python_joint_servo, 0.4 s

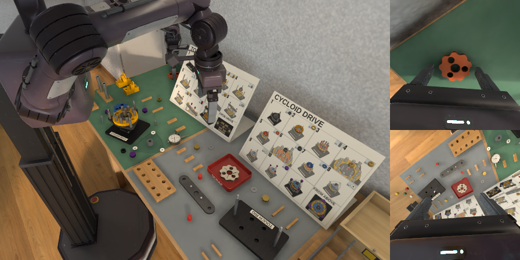R joints -31 146 46 95 -83 45 135, 485 -241 400, 0 0 -100, 0 100 0, 110. L joints 87 59 -123 54 -59 18 -96, 488 560 26, 0 0 -100, -13 -99 0, 92. Torso joints 781. Base. Camera 336 -830 869, 14 72 -68, 98 -19 0
right.servo_j([-0.548, 2.552, 0.806, 1.661, -1.452, 0.782, 2.361])
right.gripper.move(0.110)
left.servo_j([1.523, 1.028, -2.150, 0.950, -1.032, 0.318, -1.679])
left.gripper.move(0.092)
torso.move(0.781)
base.move(0.000, 0.000, 0.000)

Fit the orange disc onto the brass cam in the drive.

right.servo_j([-0.547, 2.551, 0.806, 1.662, -1.453, 0.782, 2.361])
left.servo_j([1.491, 1.019, -2.144, 0.940, -0.999, 0.316, -1.669])
base.move(0.000, 0.000, 0.001)
